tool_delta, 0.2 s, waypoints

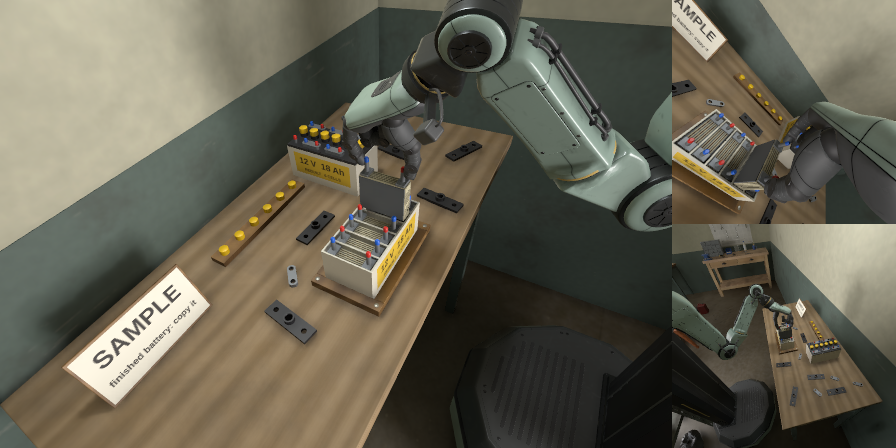R 45 352 490, 14 97 21, -85 0 53, 45, tips 20 12 149, 19 99 150, 8 53 76, -14 51 68. Base. Camera 539, -6 70 71, 100 9 0

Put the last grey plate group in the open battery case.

R501500503500500500485t502524497i503476497m500500500r500500500 B500500500
